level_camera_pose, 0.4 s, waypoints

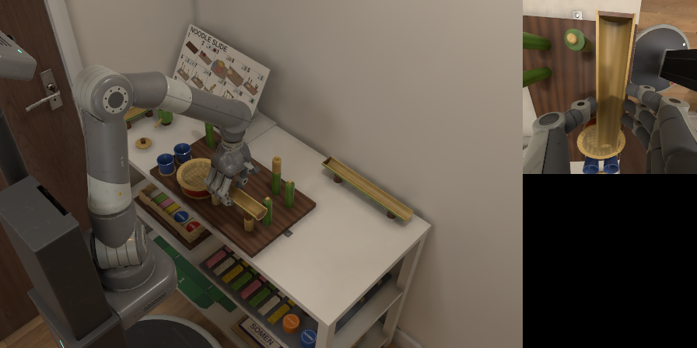R -92 1234 1147, -5 100 -3, -71 -6 -70, 42, tips 0 -33 175, 30 32 178, 0 33 178, -30 33 178. Base. Camera 1371, 0 71 70, 100 0 0
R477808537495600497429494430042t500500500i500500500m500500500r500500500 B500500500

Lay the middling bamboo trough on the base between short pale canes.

R477811537495600497429494430027t500514496i500491498m500490498r500491498
